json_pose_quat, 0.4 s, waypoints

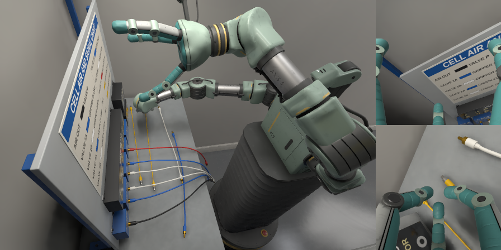R 656 -478 934, -1 -69 -72, 0 72 -69, 19, tips 0 -17 147, 15 9 147, -15 9 147. L 655 40 1536, 98 0 -17, 0 -100 0, 142, tips 0 82 147, 71 -41 147, -71 -41 147. Base. Camera 639 403 1732, -19 -65 -74, -98 20 8
{"right": {"position": [0.656, -0.478, 0.934], "rotation": [0.004, -0.001, -0.928, 0.372], "gripper": 0.019, "thumb": [0.000, -0.017, 0.147], "index": [0.015, 0.009, 0.147], "middle": [-0.015, 0.009, 0.147]}, "left": {"position": [0.655, 0.040, 1.536], "rotation": [0.002, -0.766, 0.001, -0.643], "gripper": 0.142, "thumb": [0.000, 0.082, 0.147], "index": [0.071, -0.041, 0.147], "middle": [-0.071, -0.041, 0.147]}, "base": [0.000, 0.000, 0.000]}

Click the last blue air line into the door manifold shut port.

{"right": {"position": [0.650, -0.467, 0.935], "rotation": [0.003, 0.008, -0.925, 0.380], "gripper": 0.009, "thumb": [0.000, -0.012, 0.145], "index": [0.009, 0.005, 0.144], "middle": [-0.009, 0.005, 0.144]}, "left": {"rotation": [0.001, -0.766, 0.001, -0.643]}}
